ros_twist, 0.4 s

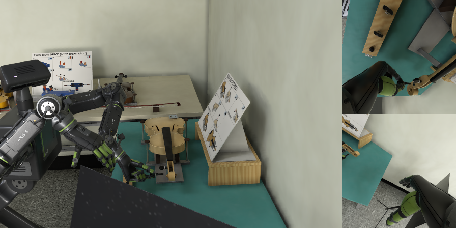R 410 -432 329, 0 0 -100, 100 0 0, 96, tips 15 -12 123, 21 106 124, 4 106 125, -13 107 122, -28 104 102. L 541 -96 100, 97 -21 -10, 8 -7 99, 0, tips 16 -40 125, 17 -56 126, 7 -45 63, -10 -43 56, -22 -42 51. Base. Camera 738 -1493 931, -8 92 -38, 100 7 -2

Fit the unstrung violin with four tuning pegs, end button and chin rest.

right_twist: {linear: {x: 0.000, y: 0.000, z: 0.000}, angular: {x: 0.00, y: 0.00, z: 0.00}}
right_gripper: {position: 0.096}
right_thumb: {thumb_x: 0.000, thumb_y: 0.000, thumb_z: 0.000}
right_index: {index_x: 0.000, index_y: 0.000, index_z: 0.000}
right_middle: {middle_x: 0.000, middle_y: 0.000, middle_z: 0.000}
right_ring: {ring_x: 0.000, ring_y: 0.000, ring_z: 0.000}
right_little: {little_x: 0.000, little_y: 0.000, little_z: 0.000}
left_twist: {linear: {x: 0.006, y: 0.000, z: 0.000}, angular: {x: -0.03, y: 0.01, z: 0.00}}
left_gripper: {position: 0.001}
left_thumb: {thumb_x: 0.000, thumb_y: 0.000, thumb_z: 0.000}
left_index: {index_x: 0.000, index_y: 0.000, index_z: 0.000}
left_middle: {middle_x: 0.000, middle_y: 0.000, middle_z: 0.000}
left_ring: {ring_x: 0.000, ring_y: 0.000, ring_z: 0.000}
left_little: {little_x: 0.000, little_y: 0.000, little_z: 0.000}
cmd_vel: {linear: {x: 0.000, y: 0.000}, angular: {z: 0.000}}
